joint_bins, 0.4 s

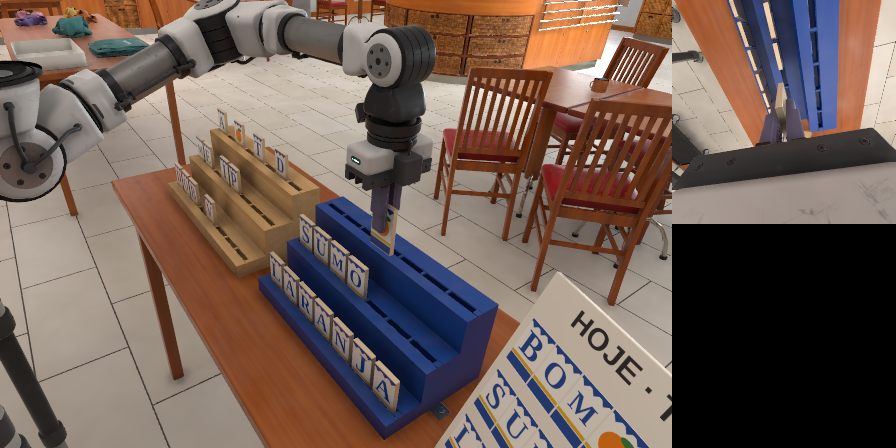R joints -16 110 86 99 70 90 6, 648 -294 256, 0 0 -100, 100 0 0, 7. Torso joints 661. Base. Camera 269 -709 592, 49 69 -52, 82 -57 2

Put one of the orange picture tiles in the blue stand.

131 112 150 137 149 108 122 1 128 128 128 128
